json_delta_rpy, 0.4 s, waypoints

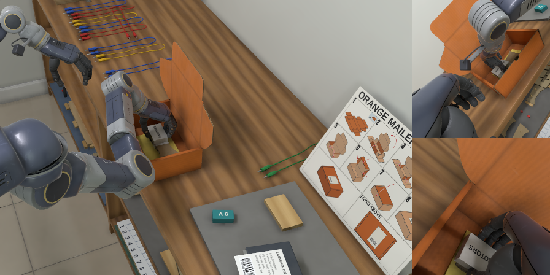R 621 -13 836, 0 -1 -100, 89 -46 1, 40, tips 15 19 124, 21 74 125, 4 74 125, -12 74 122, -28 70 109. L 501 204 981, 9 -11 -99, -62 77 -14, 57, tips 15 -10 124, 21 -83 125, 4 -82 125, -12 -84 122, -27 -85 109. Base. Camera -314 -895 1925, 61 45 -65, 62 -78 4

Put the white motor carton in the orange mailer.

{"right": {"position": {"x": -0.3, "y": -0.4, "z": -0.2}, "rotation": {"roll": 0.1, "pitch": 0.1, "yaw": 0.0}, "grip": 0.50, "thumb": {"thumb_x": 0.4, "thumb_y": -5.1, "thumb_z": 0.2}, "index": {"index_x": 0.1, "index_y": 4.6, "index_z": 0.0}, "middle": {"middle_x": 0.2, "middle_y": 4.5, "middle_z": 0.1}, "ring": {"ring_x": 0.0, "ring_y": 5.2, "ring_z": 0.1}, "little": {"little_x": 0.0, "little_y": 5.2, "little_z": 0.0}}, "left": {"position": {"x": 0.2, "y": -0.3, "z": 0.0}, "rotation": {"roll": 0.1, "pitch": 0.0, "yaw": -0.2}, "thumb": {"thumb_x": 0.1, "thumb_y": 0.4, "thumb_z": 0.1}, "index": {"index_x": 0.0, "index_y": -0.4, "index_z": 0.0}, "middle": {"middle_x": 0.1, "middle_y": 0.1, "middle_z": 0.2}, "ring": {"ring_x": 0.0, "ring_y": -0.1, "ring_z": 0.0}, "little": {"little_x": 0.1, "little_y": 0.4, "little_z": 0.0}}, "base": {"forward": 0.1, "left": 0.1, "turn_left": 0.0}}
